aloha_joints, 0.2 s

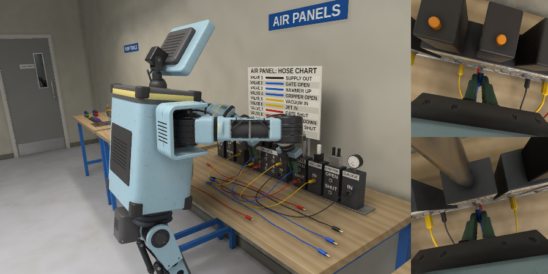R joints 97 37 -103 89 -111 63 -122, 574 -212 958, 36 0 -93, 1 -100 0, 12. L joints 99 15 -107 80 -109 65 -108, 573 60 958, 38 1 -93, 1 -100 0, 12. Torso joints 508. Base. Camera -470 -1133 1471, 51 82 -24, 84 -54 -5
[1.731, 0.262, -1.865, 1.389, -1.910, 1.139, -1.877, 0.11, 1.690, 0.649, -1.792, 1.555, -1.934, 1.105, -2.123, 0.11, 0.508, 0.000, 0.000, 0.000]

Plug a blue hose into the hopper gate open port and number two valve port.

[1.728, 0.258, -1.865, 1.376, -1.912, 1.134, -1.884, 0.00, 1.688, 0.646, -1.792, 1.544, -1.935, 1.101, -2.127, 0.00, 0.509, 0.000, 0.000, 0.000]
